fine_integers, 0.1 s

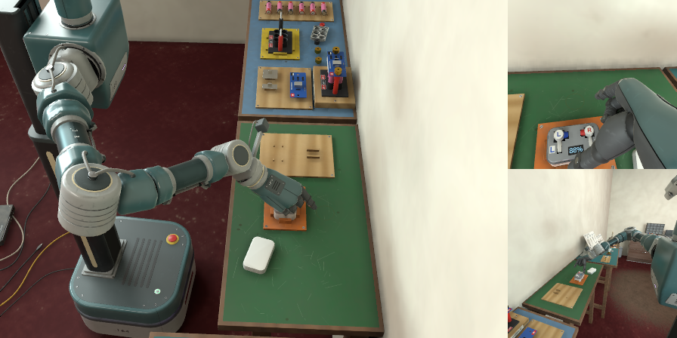R 563 -184 76, 17 43 -89, 92 -39 -2, 72, tips 15 -12 123, 15 105 124, 6 44 74, -10 40 66, -21 39 60. Base. Camera 580 -992 1049, -9 67 -74, 99 13 0
56291,-18379,7604,-23510,-15418,-5562,7160,1506,-1247,12289,1516,10462,12406,647,4364,7378,-965,4039,6595,-2111,3898,5964,0,0,0

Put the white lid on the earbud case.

56068,-18639,8231,-23810,-15052,-5749,6850,1506,-1047,12289,1516,10362,12406,621,4379,7361,-968,4046,6595,-2089,3890,5968,3,4,0
